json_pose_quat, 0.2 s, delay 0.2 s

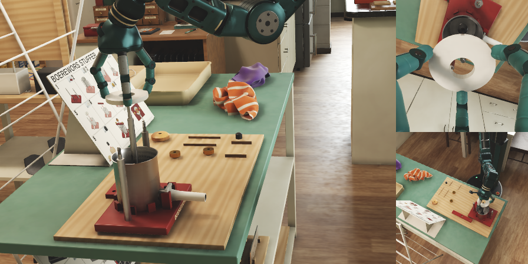R 480 385 296, 0 0 -100, -99 -14 0, 84, tips 0 -51 152, 44 26 152, -43 25 152. Base. Camera -261 1348 629, 48 -81 -34, -87 -48 -8
{"arm": {"position": [0.480, 0.385, 0.296], "rotation": [0.001, -0.755, 0.656, 0.001], "gripper": 0.084, "thumb": [0.000, -0.051, 0.152], "index": [0.044, 0.026, 0.152], "middle": [-0.043, 0.025, 0.152]}, "base": [0.000, 0.000, 0.000]}

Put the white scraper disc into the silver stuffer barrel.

{"arm": {"position": [0.478, 0.385, 0.286], "rotation": [0.001, -0.758, 0.653, -0.005], "gripper": 0.069, "thumb": [0.000, -0.030, 0.148], "index": [0.020, 0.003, 0.144], "middle": [-0.020, 0.005, 0.145]}}
